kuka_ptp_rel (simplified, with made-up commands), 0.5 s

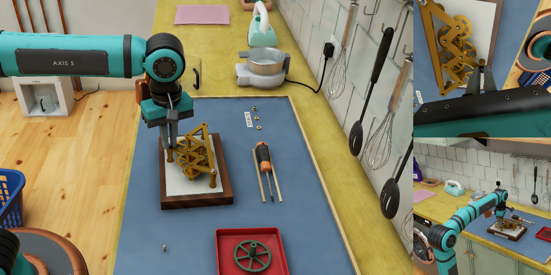R joints -4 -6 100 0 86 -110, 595 42 105, 0 0 -100, -91 -41 0, 9. Camera 654 -714 694, 3 79 -61, 100 -4 1

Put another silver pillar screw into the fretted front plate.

PTP_REL {A1 -0.19, A2 0.08, A3 -0.03, A4 -0.46, A5 -0.13, A6 60.33}
GRIP(6.7)
